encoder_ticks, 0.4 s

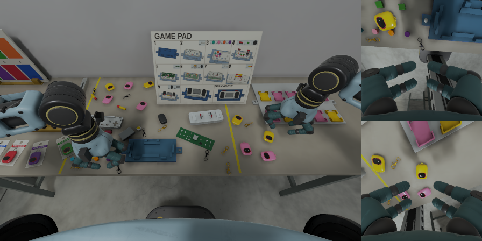R joints 75 81 -79 119 86 -88 153, 398 -337 871, 0 0 -100, -42 -91 1, 38, tips 19 -27 112, 19 27 112, -19 27 112, -19 -27 112. L joints 95 73 -102 143 96 -88 163, 271 212 879, -18 -2 -98, 7 -100 0, 17, tips 19 17 109, 19 -17 109, -19 -17 109, -19 17 109. Torso joints 632. Base. Head 0 56. Camera 124 -1 1320, 56 0 -83, 0 -100 0
2897,2964,1150,3404,3023,1047,3792,38,19,-27,112,19,27,112,-19,27,112,-19,-27,112,3134,2882,892,3674,3136,1052,3905,17,19,17,109,19,-17,109,-19,-17,109,-19,17,109,632,0,0,2048,2048,2686

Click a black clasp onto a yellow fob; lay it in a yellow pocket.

2838,2938,1115,3361,2967,1124,3782,38,19,-27,112,19,27,111,-19,27,111,-19,-28,111,3134,2882,892,3674,3136,1052,3905,17,19,17,109,19,-17,109,-19,-17,109,-19,17,109,632,0,0,2048,2047,2685
